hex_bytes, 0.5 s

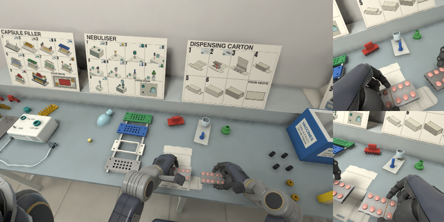R 190 634 205, -48 87 6, 13 0 99, 26, tips 15 19 124, 16 75 125, 6 45 63, -10 43 56, -22 41 51. L 36 631 225, 40 92 -5, -13 0 -99, 26, tips 15 -19 124, 15 -75 125, 6 -45 63, -10 -43 56, -22 -42 51. Base. Camera 1512, 0 76 65, 100 0 0

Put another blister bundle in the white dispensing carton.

8087FF802800800800E2C80080080080080080080080080080080080080080080073C83B960800800800E49800800800800800800800800800800800800800800800800800800
